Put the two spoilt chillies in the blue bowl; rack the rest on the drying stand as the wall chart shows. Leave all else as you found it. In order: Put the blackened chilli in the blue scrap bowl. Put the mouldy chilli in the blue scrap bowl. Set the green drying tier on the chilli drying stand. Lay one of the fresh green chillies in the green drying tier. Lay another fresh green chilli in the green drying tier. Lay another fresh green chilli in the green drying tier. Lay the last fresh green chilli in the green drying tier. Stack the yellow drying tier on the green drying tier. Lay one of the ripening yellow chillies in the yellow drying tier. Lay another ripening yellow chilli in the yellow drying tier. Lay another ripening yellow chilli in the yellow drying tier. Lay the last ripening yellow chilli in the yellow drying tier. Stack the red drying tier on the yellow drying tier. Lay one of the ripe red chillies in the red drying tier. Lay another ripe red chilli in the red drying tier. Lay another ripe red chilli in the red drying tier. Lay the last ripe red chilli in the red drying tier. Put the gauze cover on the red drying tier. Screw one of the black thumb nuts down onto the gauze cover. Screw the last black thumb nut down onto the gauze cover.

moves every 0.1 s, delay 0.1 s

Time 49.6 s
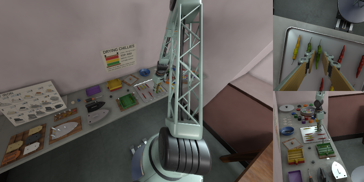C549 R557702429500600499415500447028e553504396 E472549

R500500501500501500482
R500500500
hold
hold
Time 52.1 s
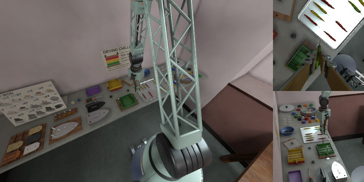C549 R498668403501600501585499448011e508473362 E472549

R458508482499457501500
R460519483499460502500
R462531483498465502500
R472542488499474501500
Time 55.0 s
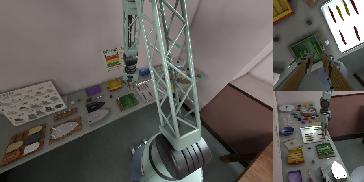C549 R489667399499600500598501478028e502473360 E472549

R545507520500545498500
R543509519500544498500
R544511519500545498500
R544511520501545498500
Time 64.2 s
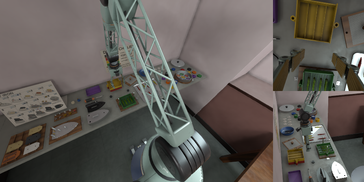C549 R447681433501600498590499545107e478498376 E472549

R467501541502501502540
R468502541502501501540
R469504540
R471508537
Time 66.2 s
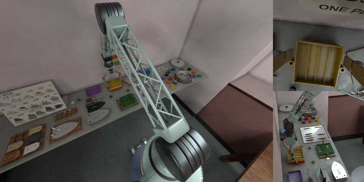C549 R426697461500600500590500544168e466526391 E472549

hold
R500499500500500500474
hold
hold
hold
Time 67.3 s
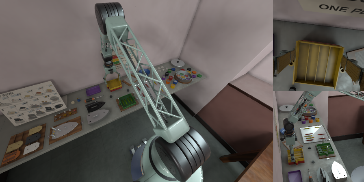C549 R426697461500600500590500544147e466526391 E472549

hold
hold
R500489499
R503477496
R511466485
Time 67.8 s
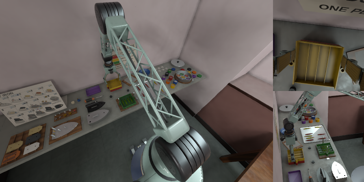C549 R426695460500600500590500544147e467525390 E472549

R519465473
R527469463
R530477458498499499500
R531482457
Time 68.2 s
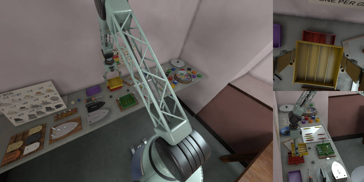C549 R433681450499600502590500544147e472507381 E472549

R531483456
R531482456
R531483456497499498500
R532482456
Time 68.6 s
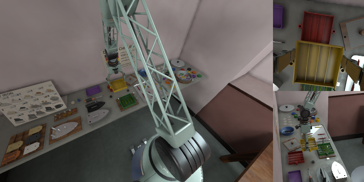C549 R447673431498600502590501544147e480491371 E472549

R532483456
R532484456
R531488457
R526501464498499498500
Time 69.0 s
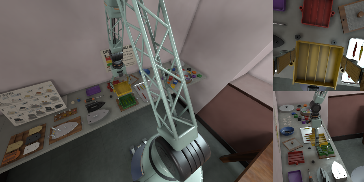C549 R461666411499600502589500545147e488478360 E472549

R519513473
R509518486
R503515495
R500508500
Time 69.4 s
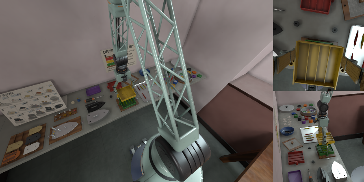C549 R469669399500600501589500546147e490475358 E472549

hold
R500500500
hold
hold
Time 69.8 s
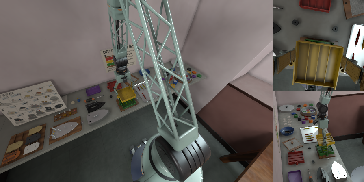C549 R469671399500600500589500546147e489477360 E472549

R500502499
R500504500
R500505500
R500504500
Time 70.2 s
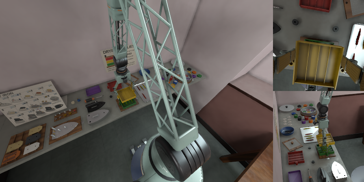C549 R470672399500600500589500546147e489478361 E472549

R500504500
R500504500
R500503500
hold
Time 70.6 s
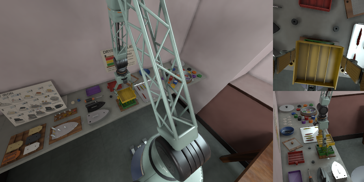C549 R470674399500600500589500546147e488479362 E472549

hold
hold
R500508500
R500518500
R500528500
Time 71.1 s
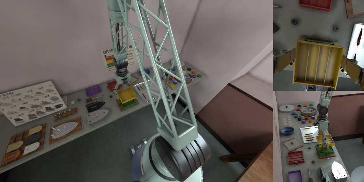C549 R469676399500600500589500546147e487481363 E472549

R500532500
R500529500
R500522500
R500513499
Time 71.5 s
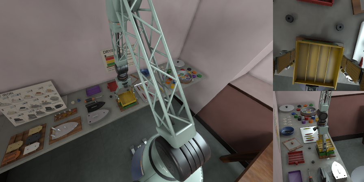C549 R470689399501600500589500546147e483491372 E472549

R500507500
hold
R500500500
hold
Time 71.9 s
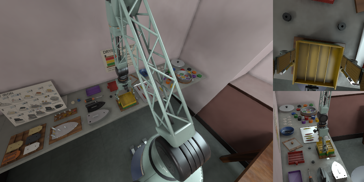C549 R469693399500600500589500546147e482494375 E472549

hold
R500500500500500500513
hold
hold
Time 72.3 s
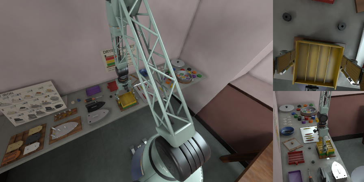C549 R469693399500600500589500546147e482494375 E472549

hold
hold
hold
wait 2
R500489500
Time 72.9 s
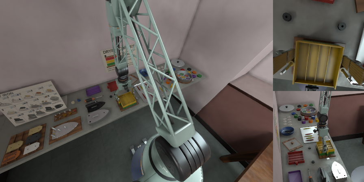C549 R469693399500600500589500546160e482494375 E472549

R501477501
R506468506
R513470514500500500460
R524481526499500500460
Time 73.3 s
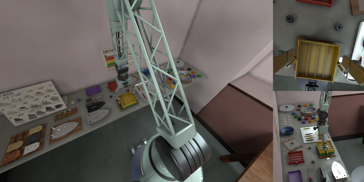C549 R470685400500600501589500546160e486487370 E472549

R534494535499500500460
R539503541
R540505542501500499460
R539505541501499499460
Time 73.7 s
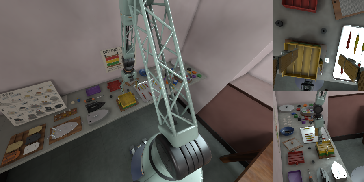C549 R484680414499600499589501546133e499486374 E472549

R539506541501499499460
R539507541502499499460
R538509540502499499460
R535519537502500498460
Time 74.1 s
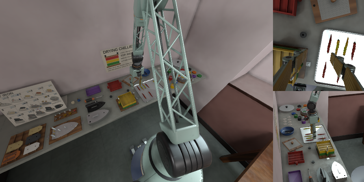C549 R501682432499600498588502548080e513491383 E472549

R531527533502500498463
R520529521
R509525509
R502515502
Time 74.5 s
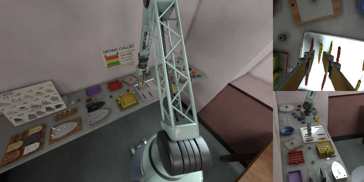C549 R514692445499600497588502548028e521502394 E472549

hold
hold
hold
R499507500
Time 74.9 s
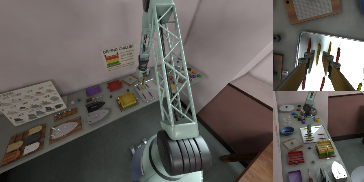C549 R514696446500600499588500548028e521505396 E472549

R499514499
R500515499
R500512499
R500506500
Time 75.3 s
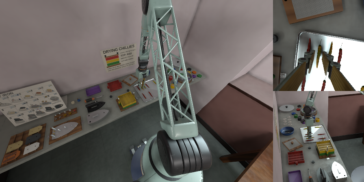C549 R514701445500600499588500548028e520508398 E472549

hold
hold
R500499500500500500482
R500500500
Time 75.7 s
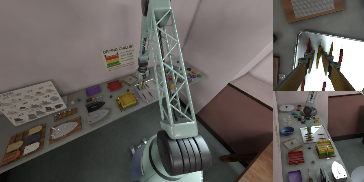C549 R514702445500600500588500548028e520509399 E472549

hold
hold
hold
R500500500500500500497
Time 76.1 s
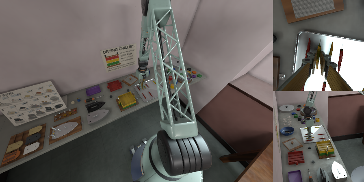C549 R514702445500600500588500548011e520509399 E472549

hold
hold
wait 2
R500489500
R499476499
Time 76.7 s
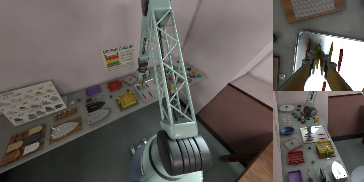C549 R514702445500600499588500548011e520509399 E472549

R497461496500500501500
R494452493
R488450486498500502500
R481454478497500503500
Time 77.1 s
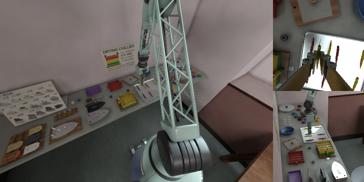C549 R512684443499600500588501548011e521497390 E472549

R475464471497500503500
R470472465497501504500
R466483461496501504500
R465490459496500504500
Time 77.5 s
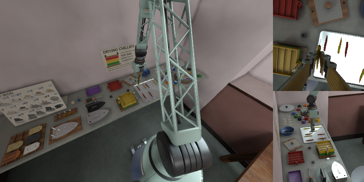C549 R501669430494600498588506547011e518483376 E472549

R463496458496500505500
R463500457496501505500
R464502458496501505500
R463504458496500505500
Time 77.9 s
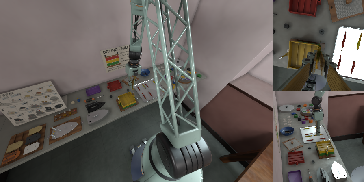C549 R484667411489599495588512546011e509477367 E472549

R464507458496500505500
R465513459496500505500
R469524464497500505500
R475535471497500504500
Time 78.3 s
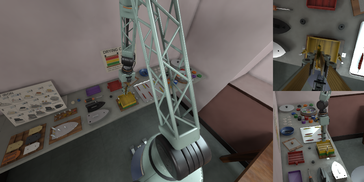C549 R469671394484598492587517545011e499476363 E472549

R486539483
R495536493
R500524499
R500512500
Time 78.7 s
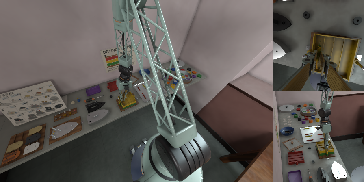C549 R464687387482598490587520545011e489487372 E472549

R500504500
hold
hold
hold
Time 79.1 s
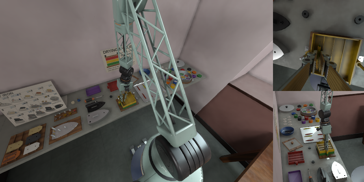C549 R464689387482598490587521545011e489490375 E472549

R500500500500500500507
hold
hold
hold
hold
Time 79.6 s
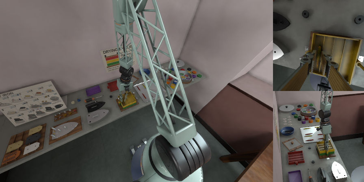C549 R464689387482598490587521545018e489490375 E472549

hold
R500489500
R501476501
R505461502
R510453505500501499510
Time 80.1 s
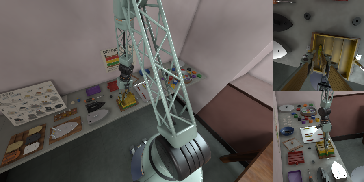C549 R464682388481598490587521545018e491486371 E472549

R521454509
R532463514501500498500
R543479520501500497500
R548492521500501497500
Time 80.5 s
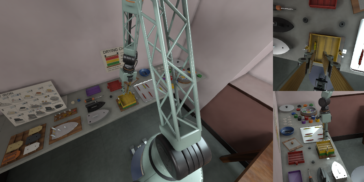C549 R475663392483598492587519545028e502472358 E472549

R550505524500501497500
R550513523501501496500
R549517522502501495500
R549519522502501495500
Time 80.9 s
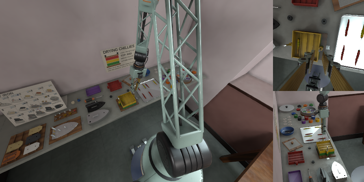C549 R496666402485599493589516543028e517472363 E472549

R549520522502501495500
R549520522502501495500
R549520522503501495500
R549520522503501495500
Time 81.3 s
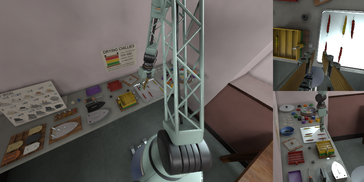C549 R518674412489599495590512542028e529479373 E472549

R549520521502501495500
R549520522502501494500
R549520522503501494500
R549520522503501495500
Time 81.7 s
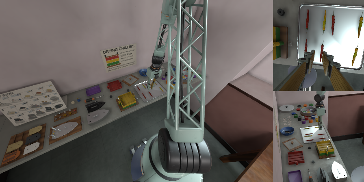C549 R539682422494600497591507541028e541486381 E472549

R549520521502501496500
R549520522502501496500
R548519522
R546519521502500497500
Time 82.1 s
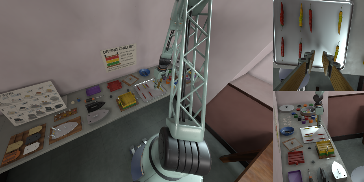C549 R560690431497600498592503540028e555495388 E472549

R538516517502500497500
R527511511
R514505506
hold
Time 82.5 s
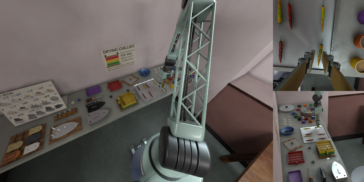C549 R575696437498600499592502540028e566502392 E472549

R500501500
hold
hold
hold
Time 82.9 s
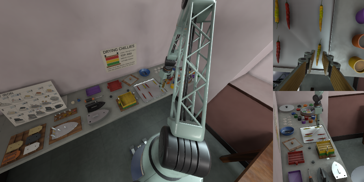C549 R575696437500600500592500540028e566503393 E472549

R500507501
R499513501500501500500
R499515501
R500511501500501500500
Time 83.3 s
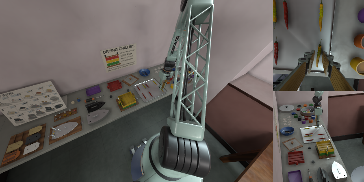C549 R575700437500600500592500539028e566505394 E472549

hold
R500502500
R500500500500500500482
hold
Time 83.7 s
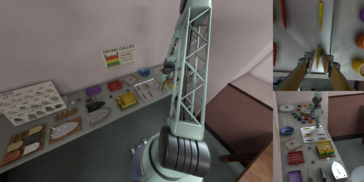C549 R575702438500600500592500539028e566508396 E472549

R500500500
hold
hold
hold
R500489500
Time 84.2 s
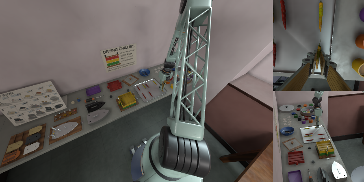C549 R575702438500600500592500539011e566508396 E472549

R498476499
R489463495501500499500
R478459491
R466464484500499498500
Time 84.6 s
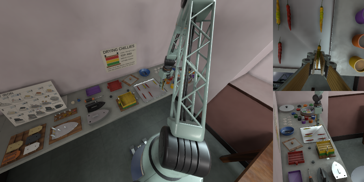C549 R573693437500600501592500538011e563500391 E472549

R457473481500499498500
R452482479500499497500
R451488478500498497500
R449491477500498497500
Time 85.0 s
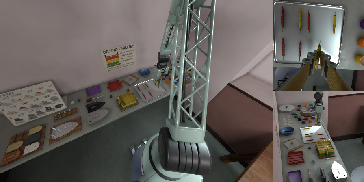C549 R555680429504600503592495539011e548486381 E472549

R449490478500498497500
R449490477500498497500
R450491477500499497500
R450492476500499498500
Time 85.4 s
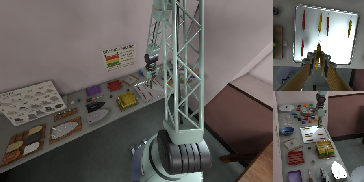C549 R533675420510599505590489542011e528480375 E472549

R450492477501498498500
R451491477501498498500
R449491476500499498500
R450492476500499498500
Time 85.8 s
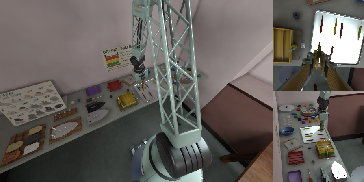C549 R511670410515598508588483543011e509476366 E472549

R451493477500499499500
R454498479499499500500
R461508482499499500500
R475526489
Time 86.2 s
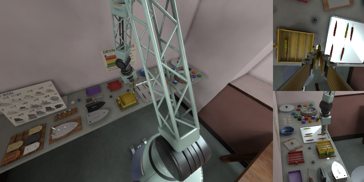C549 R489667400519598510587478544011e491474356 E472549

R489540495
R498544499
R500538499
R501524499
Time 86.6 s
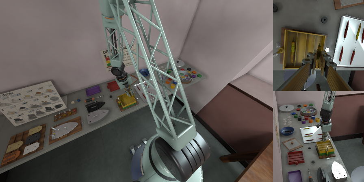C549 R482682397520598509587478545011e480485364 E472549

R501512500
R500504500
hold
hold
